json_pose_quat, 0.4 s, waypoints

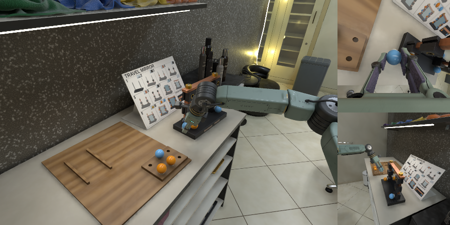R 826 -286 112, 44 -31 -84, 22 -87 44, 35. Base. Camera 445 393 625, 50 -71 -50, -81 -58 1
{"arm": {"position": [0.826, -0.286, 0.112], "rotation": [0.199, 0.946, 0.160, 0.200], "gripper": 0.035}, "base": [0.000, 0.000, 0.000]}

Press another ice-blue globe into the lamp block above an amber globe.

{"arm": {"position": [0.813, -0.327, 0.120], "rotation": [0.164, 0.910, 0.050, 0.378], "gripper": 0.025}}
